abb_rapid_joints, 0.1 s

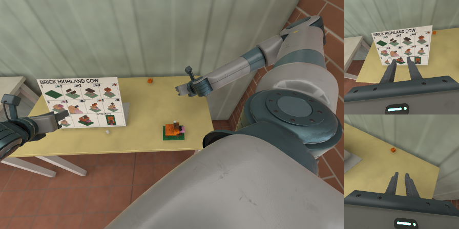R joints 80 81 -123 128 3 -57 -75, 522 -500 177, 70 -21 -68, -29 -96 0, 24. L joints 62 37 -71 125 32 -73 -129, 646 54 317, 67 -36 -65, -52 -85 -6, 38. Torso joints 804. Base. Head -43 55. Camera 108 -51 779, 42 -39 -82, -68 -73 0
T_ROB_R: MoveAbsJ [79.9,81.1,-123.1,127.5,2.5,-57.2,-75.1], vmax, fine, tool0;
T_ROB_R: g_MoveTo 24.4;
T_ROB_L: MoveAbsJ [61.8,36.8,-71.1,125.0,31.8,-73.4,-129.4], vmax, fine, tool0;
T_ROB_L: g_MoveTo 38.0;
Set_torso [804.5];
Set_base [0.0,0.0,0.0];
Set_head [-43.0,55.0];

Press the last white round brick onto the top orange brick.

T_ROB_R: MoveAbsJ [79.9,81.1,-123.1,127.6,2.5,-57.2,-75.1], vmax, fine, tool0;
T_ROB_L: MoveAbsJ [56.8,33.4,-74.2,118.7,25.1,-65.5,-130.8], vmax, fine, tool0;
T_ROB_L: g_MoveTo 32.0;
Set_head [-42.9,55.0];
